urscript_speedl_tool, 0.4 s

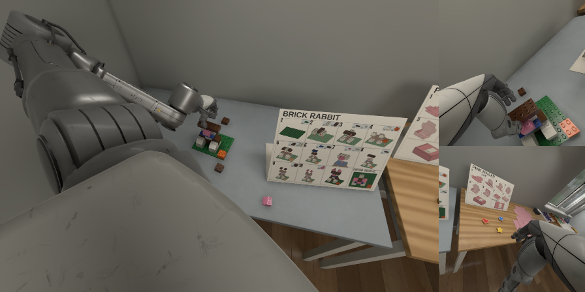R 657 412 -78, 0 100 0, 83 0 56, 104, tips 9 -10 133, 25 112 135, 7 113 135, -11 113 131. L -43 617 555, 0 100 0, -41 0 -91, 42, tips 14 -22 134, 26 -80 135, 7 -80 135, -11 -44 71. Base. Head 55 55. Camera 767, 0 82 57, 100 0 0

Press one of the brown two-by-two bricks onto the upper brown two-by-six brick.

speedl(in_tool([0.000, 0.000, 0.000, 0.00, 0.00, 0.00]), a=5) # right
rq_move(0) # right
set_thumb([0.000, 0.000, 0.000]) # right
set_index([0.000, 0.000, 0.000]) # right
set_middle([0.000, 0.000, 0.000]) # right
set_ring([0.000, 0.000, 0.000]) # right
speedl(in_tool([0.005, -0.014, -0.100, 0.00, 0.01, 0.16]), a=5) # left
rq_move(152) # left
set_thumb([0.000, 0.000, 0.000]) # left
set_index([0.000, 0.000, 0.000]) # left
set_middle([0.000, 0.000, 0.000]) # left
set_ring([0.000, 0.000, 0.000]) # left
set_base([0.000, 0.000, 0.000])
set_head([0.00, 0.00])
